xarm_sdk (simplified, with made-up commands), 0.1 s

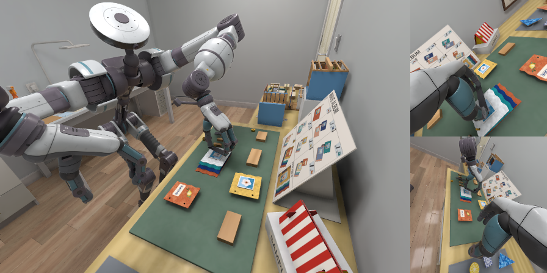R 698 -452 224, -1 0 -100, 34 94 -1, 77, tips 21 9 153, 30 107 155, 6 107 154. L 715 -62 91, 1 -1 -100, -100 9 -1, 61, tips 20 -14 153, 30 -100 155, 6 -90 154. Camera 1048 -542 506, -54 65 -53, 80 60 -7
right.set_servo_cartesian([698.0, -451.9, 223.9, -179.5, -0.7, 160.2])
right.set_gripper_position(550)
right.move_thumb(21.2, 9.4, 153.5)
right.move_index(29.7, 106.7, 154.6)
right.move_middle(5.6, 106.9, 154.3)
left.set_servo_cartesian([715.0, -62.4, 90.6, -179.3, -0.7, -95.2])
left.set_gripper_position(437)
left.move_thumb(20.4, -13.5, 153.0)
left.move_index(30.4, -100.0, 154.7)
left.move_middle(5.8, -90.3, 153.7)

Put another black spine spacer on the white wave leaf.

right.set_servo_cartesian([697.0, -453.1, 223.6, -179.5, -0.7, 160.1])
right.set_gripper_position(552)
right.move_thumb(21.2, 9.1, 153.5)
right.move_index(29.8, 106.2, 154.7)
right.move_middle(5.6, 107.1, 154.3)
left.set_servo_cartesian([697.3, -23.8, 88.6, -179.7, -0.2, -85.8])
left.set_gripper_position(331)
left.move_thumb(21.8, -25.0, 152.2)
left.move_index(29.9, -91.6, 154.0)
left.move_middle(5.8, -90.6, 153.8)
